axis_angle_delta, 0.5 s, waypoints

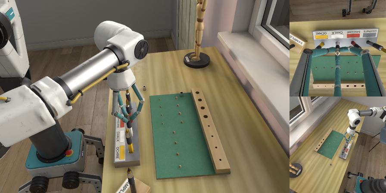R 463 -304 867, 0 0 -100, 58 82 0, 11, tips 0 -12 199, 10 6 199, -10 6 199. Base. Camera 499 -843 1411, 4 76 -65, 99 -12 -8

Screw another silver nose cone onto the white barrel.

position: 0.0 0.0 0.0; rotation: 0.00 0.00 1.00 40.7; gripper: 1.8; thumb: 0.0 -0.4 0.0; index: 0.4 0.2 0.0; middle: -0.4 0.2 0.0
base: 0.0 0.1 0.0
